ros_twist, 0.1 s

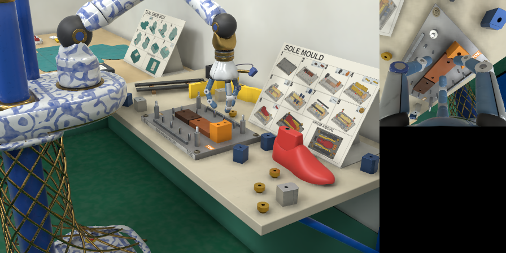R 409 -346 939, 0 -2 -100, -99 -17 0, 48, tips 0 -32 146, 28 16 146, -28 16 147. Base. Camera -428 -1516 1487, 47 79 -40, 85 -52 -1

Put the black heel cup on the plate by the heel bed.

twist: {linear: {x: 0.114, y: 0.193, z: 0.014}, angular: {x: -0.01, y: -0.05, z: 1.57}}
gripper: {position: 0.048}
thumb: {thumb_x: 0.000, thumb_y: 0.000, thumb_z: 0.000}
index: {index_x: 0.000, index_y: 0.000, index_z: 0.000}
middle: {middle_x: 0.000, middle_y: 0.000, middle_z: 0.000}
cmd_vel: {linear: {x: 0.000, y: 0.000}, angular: {z: 0.00}}
